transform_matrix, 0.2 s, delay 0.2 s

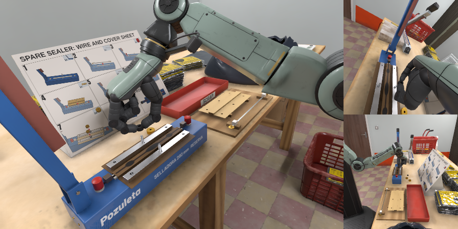R 116 606 103, -6 -4 -100, -65 76 0, 3, tips 22 40 128, 24 69 131, 8 54 76, -14 52 68. Base. Camera -239 406 352, 83 28 -48, 27 -96 -9
matrix: -0.761 -0.646 -0.055 0.116 -0.645 0.763 -0.045 0.606 0.071 0.001 -0.997 0.103; gripper: 0.003; thumb: 0.022 0.040 0.128; index: 0.024 0.069 0.131; middle: 0.008 0.054 0.076; ring: -0.014 0.052 0.068
base: 0.000 0.000 0.000

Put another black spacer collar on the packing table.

matrix: -0.656 -0.753 -0.046 0.109 -0.751 0.658 -0.055 0.652 0.072 -0.002 -0.997 0.115; gripper: 0.000; thumb: 0.023 0.043 0.127; index: 0.026 0.066 0.129
